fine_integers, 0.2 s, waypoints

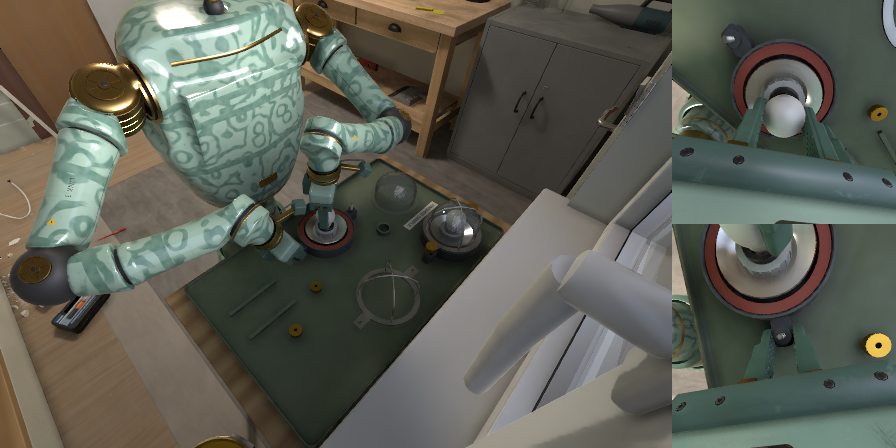R 367 -88 30, 1 48 -88, 100 -2 0, 22. L 369 6 79, 0 0 -100, 61 -79 0, 42. Base. Camera 758 -354 649, -47 47 -75, 71 70 0
36739,-8816,2979,-19589,-19240,-5035,2180,36894,582,7884,-29737,-10103,-31,4156,0,0,0

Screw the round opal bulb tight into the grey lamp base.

36776,-8826,2985,-19636,-19365,-4898,1224,36901,593,7908,-29687,-10222,47,5156,42,-63,3
